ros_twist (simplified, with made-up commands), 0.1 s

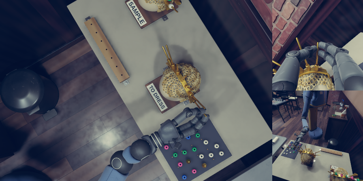R 602 -987 238, 49 -87 0, -55 -31 -78, 1, tips 0 -12 176, 15 11 178, -15 12 178. Base. Camera 575 -757 1520, 9 1 -100, -2 -100 -1

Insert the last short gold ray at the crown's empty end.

twist: {linear: {x: 0.006, y: 0.006, z: -0.006}, angular: {x: 0.00, y: 0.00, z: 0.00}}
gripper: {position: 0.000}
thumb: {thumb_x: 0.000, thumb_y: 0.000, thumb_z: 0.000}
index: {index_x: 0.000, index_y: 0.000, index_z: 0.000}
middle: {middle_x: 0.000, middle_y: 0.000, middle_z: 0.000}
cmd_vel: {linear: {x: 0.000, y: 0.000}, angular: {z: 0.00}}
